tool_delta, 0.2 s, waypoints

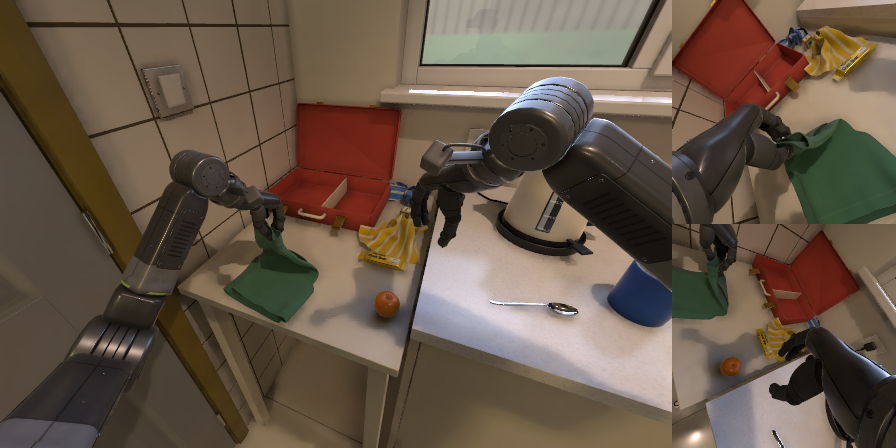R 154 278 377, 0 100 0, -30 0 95, 46, tips 15 17 124, 24 77 125, 6 78 125, -10 40 66, -21 39 60. L -162 379 509, 1 100 2, -55 2 -84, 0, tips 16 -41 123, 24 -56 125, 5 -55 124, -10 -43 56, -22 -42 51. Base. Head 17 29. Camera 1329, -2 57 82, 100 3 0

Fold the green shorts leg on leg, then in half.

R500500500500500500499t500500500i500500500m500500500l500500500 L500524509498500502500t501484494i497508496m500506497r500500500l500500500 B500500500
